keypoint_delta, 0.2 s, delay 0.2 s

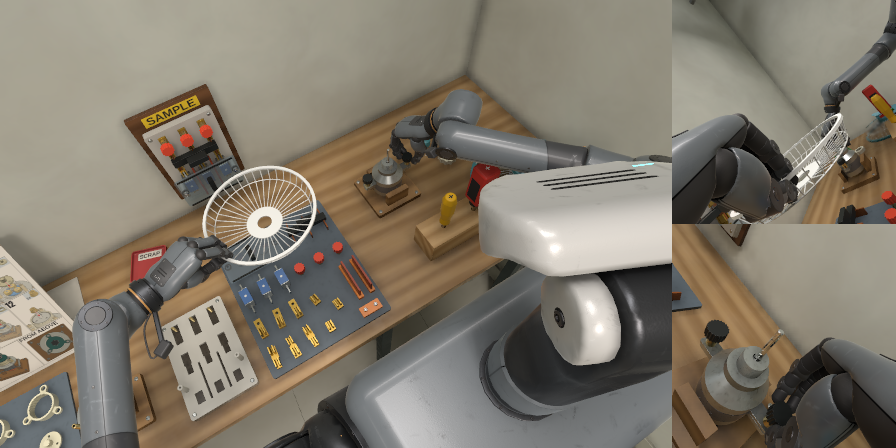R 103 826 660, 0 100 0, -77 0 64, 21, tips 15 25 123, 25 63 125, 6 63 124, -13 41 66. L -277 698 339, 43 73 53, -47 68 -56, 0, tips 17 -42 123, 24 -54 124, 6 -51 125, -14 -43 57. Base. Camera 928, -8 87 50, 100 9 0

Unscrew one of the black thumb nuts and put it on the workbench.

R500495499489499514512499486t502513497i500497499m500498498r500500497 L500500500498502498502496503t509455469i497532479m500528478r500500500 B500500500
